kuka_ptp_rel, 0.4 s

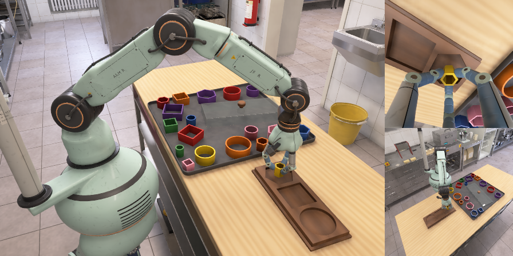R joints 143 54 76 7 57 -120, -508 -374 54, 1 -1 -100, 90 -44 2, 24, tips 0 -19 146, 18 10 146, -18 10 146. Torso joints 272. Base. Camera -838 340 705, 58 -59 -56, -72 -70 -1

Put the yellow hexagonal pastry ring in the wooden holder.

PTP_REL {A1 -0.04, A2 0.54, A3 0.30, A4 0.07, A5 -0.83, A6 -0.08}
GRIP(29.9)
SET_thumb({thumb_x 0.0, thumb_y -14.5, thumb_z 5.0})
SET_index({index_x 17.6, index_y 10.5, index_z 7.8})
SET_middle({middle_x -18.3, middle_y 10.6, middle_z 7.9})
